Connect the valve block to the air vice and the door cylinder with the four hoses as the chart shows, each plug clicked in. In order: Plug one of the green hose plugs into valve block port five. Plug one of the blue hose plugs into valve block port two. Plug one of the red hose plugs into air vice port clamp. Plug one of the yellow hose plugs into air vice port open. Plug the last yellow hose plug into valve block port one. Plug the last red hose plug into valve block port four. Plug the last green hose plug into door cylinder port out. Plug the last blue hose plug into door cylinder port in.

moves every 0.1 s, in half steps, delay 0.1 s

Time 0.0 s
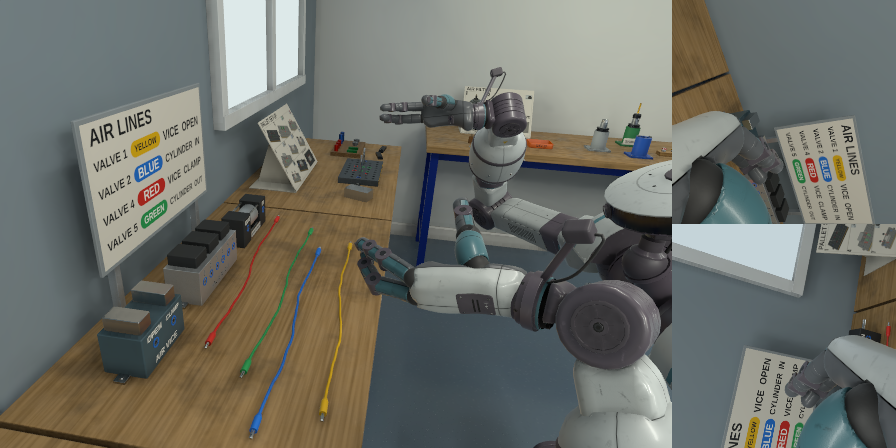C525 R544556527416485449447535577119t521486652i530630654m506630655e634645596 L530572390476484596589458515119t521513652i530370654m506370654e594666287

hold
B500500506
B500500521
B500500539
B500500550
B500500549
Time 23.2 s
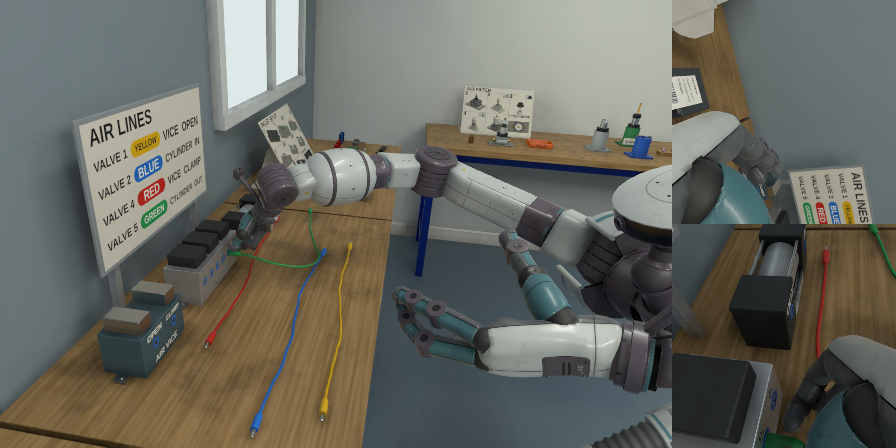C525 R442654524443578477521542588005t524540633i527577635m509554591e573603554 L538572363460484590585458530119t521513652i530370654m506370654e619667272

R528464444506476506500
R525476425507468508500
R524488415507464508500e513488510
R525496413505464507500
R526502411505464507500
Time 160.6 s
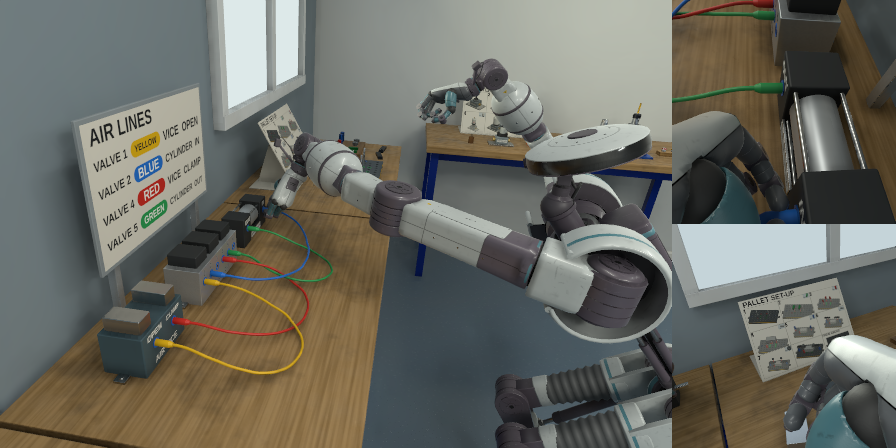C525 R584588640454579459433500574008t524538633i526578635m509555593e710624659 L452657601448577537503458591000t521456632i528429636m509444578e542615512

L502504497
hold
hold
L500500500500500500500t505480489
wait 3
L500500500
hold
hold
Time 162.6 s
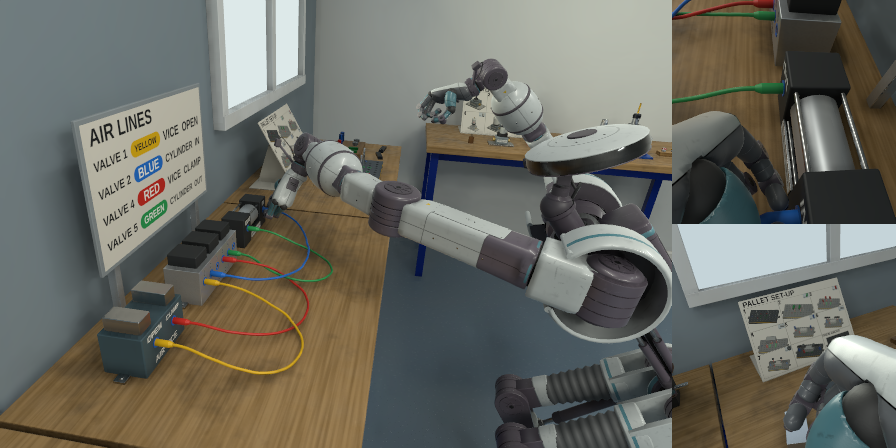C525 R583588640454579459433500574008t524538633i526578635m509555593e710624659 L452657601448577537503458591005t522460632i528425636m509444578e542615512

Lt501501500i499497499m500501505
Lt502499501i499499499m500500507
L505494496m500500507
L511486493m500500507
L520472489i499501500m500501506
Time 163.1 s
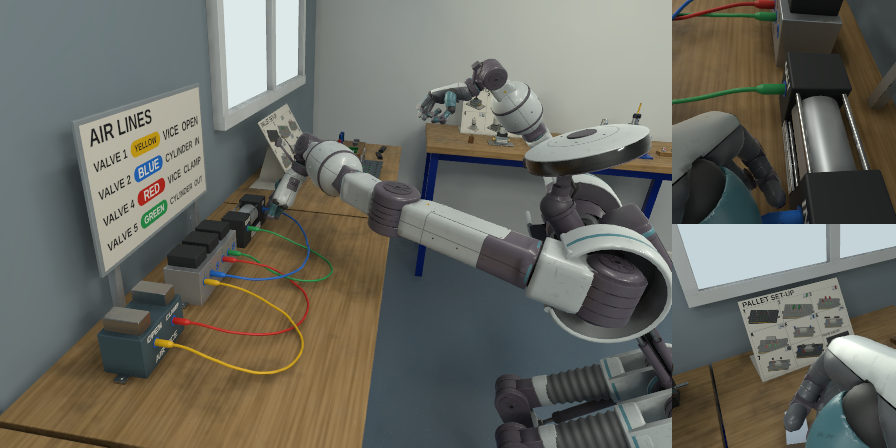C525 R583588640454579459433500574008t524538633i526578635m509555593e710624659 L453656600448577537503458591007t523461633i527423635m509445587e540614510

L530458488t501501500i499500500m500501505
L543444486
L558436488i500498500
L568430491500502500500m500500501e491436460
L574428492499504502500i500499500e497424461
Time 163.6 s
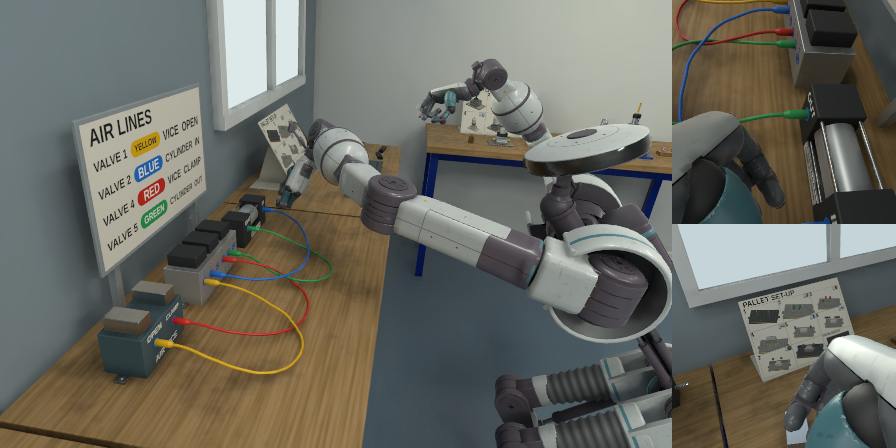C525 R583588640454579459433500574008t524538633i526578635m509555593e710624659 L466641597447576538504458590008t524462633i526421635m509446592e536604499

L579426491499504502500
L578430492500504500500e503442474
L569438494500504500500e509438480
L557446494e512446484
L541462496498502499500e509466492
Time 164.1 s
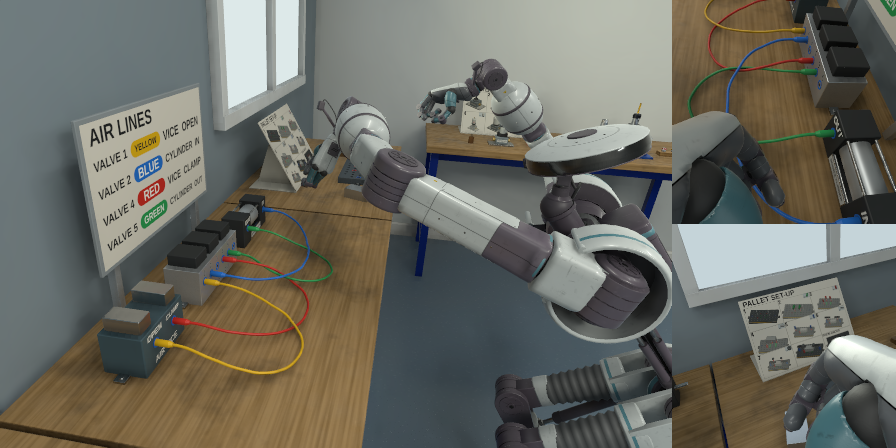C525 R583588640454579459433500574008t524538633i526578635m509555593e710624659 L486623595446574540508458590008t524462633i526421636m509446593e537587491

L526478499
L512490500
hold
L500500500
hold
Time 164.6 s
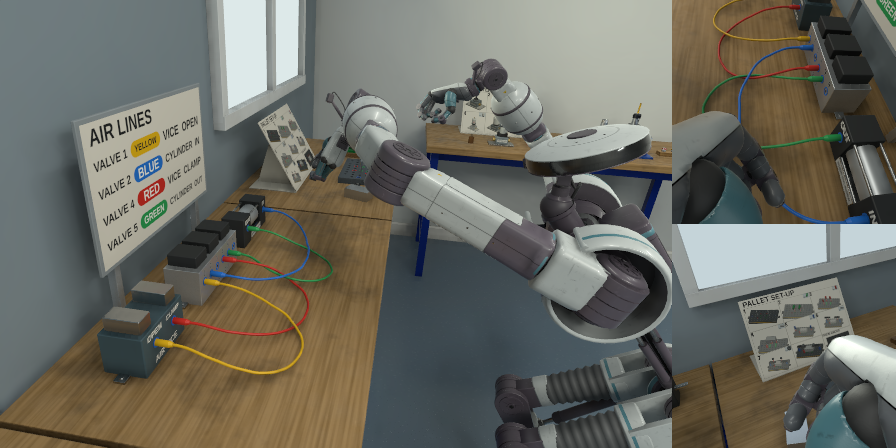C525 R583588640454579459433500574008t524538633i526578635m509555593e710624659 L489620594447575540508458590008t524462633i526421636m509446593e538585491

hold
hold
hold
hold
hold
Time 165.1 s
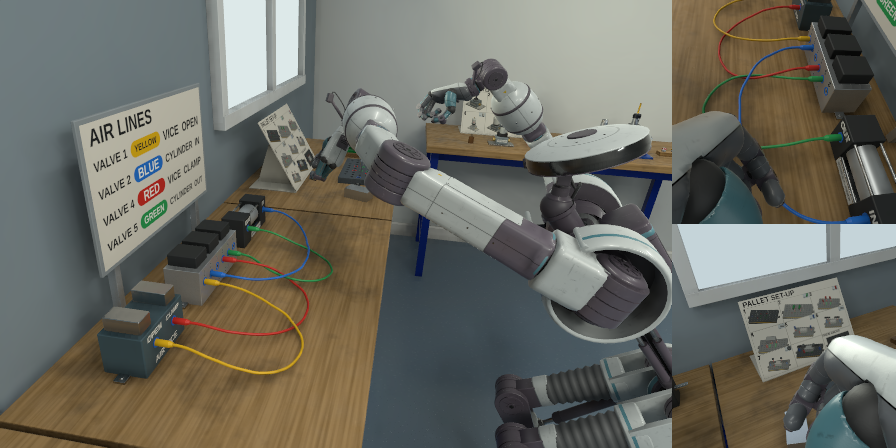C525 R583588640454579459433500574008t524538633i526578635m509555593e710624659 L489620594447575540508458590008t524462633i526421636m509446593e538585491

hold
hold
hold
hold
hold
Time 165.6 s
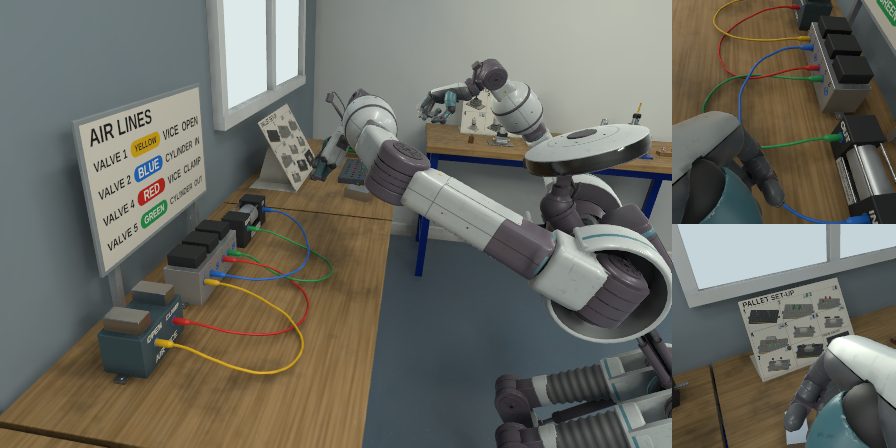C525 R583588640454579459433500574008t524538633i526578635m509555593e710624659 L489620594447575540508458590008t524462633i526421636m509446593e538585491

done
